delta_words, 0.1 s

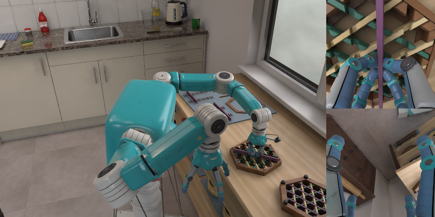R 108 630 640, 0 100 0, 90 0 43, 126, tips 0 -73 123, 72 0 123, 0 72 123, -72 0 123. L 416 929 1118, 1 100 -1, 34 -2 -94, 9, tips 0 11 122, 12 0 122, 0 -11 122, -11 0 122. Base. Camera 974, -1 51 86, 100 3 0

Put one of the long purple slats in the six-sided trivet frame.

R right 0t500500500m500500500 L right 1 down 2 tipaway 0 close 9t500490494i485500491m500517489r516500491 B500500500
